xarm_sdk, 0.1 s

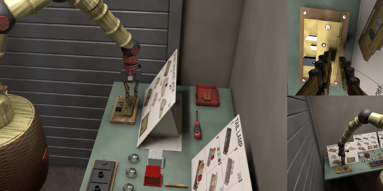R 530 344 81, 0 0 -100, 100 8 0, 16. Base. Camera 647 -972 1078, -4 80 -59, 100 5 0
arm.set_servo_cartesian([529.6, 343.6, 80.8, -180.0, 0.0, 94.8])
arm.set_gripper_position(103)
base.move(0.0, 0.0, 0.0)

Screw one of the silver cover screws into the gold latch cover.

arm.set_servo_cartesian([523.9, 332.2, 85.3, -180.0, 0.0, 115.2])
base.move(0.0, -0.1, 0.0)
